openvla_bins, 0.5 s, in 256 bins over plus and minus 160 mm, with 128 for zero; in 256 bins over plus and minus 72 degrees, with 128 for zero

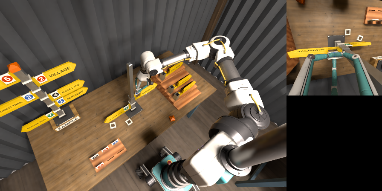R -34 -34 1061, -21 58 79, -97 -3 -24, 0, tips 0 -5 199, 5 3 199, -8 5 199. Base. Camera 1104, 3 -53 -84

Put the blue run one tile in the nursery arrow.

127 133 137 128 128 128 8 128 128 128 128 128 128 128 128 128 128 128 128
